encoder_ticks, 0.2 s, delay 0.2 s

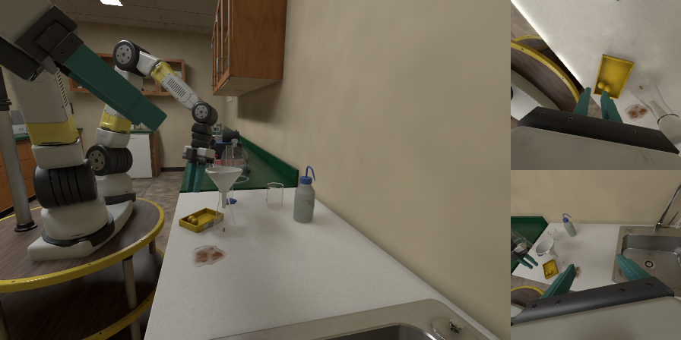R joints 70 0 -5 90 46 90 -102, 361 -518 377, 70 29 -65, 39 -92 0, 92. L joints -27 14 0 119 7 56 67, 405 -48 119, -18 -17 -97, 69 -72 0, 24. Camera 435 -860 385, 22 94 -24, 97 -22 3
2848,2049,1988,3075,2575,3074,883,92,1743,2209,2044,3402,2126,2684,2808,24

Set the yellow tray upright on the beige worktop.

done
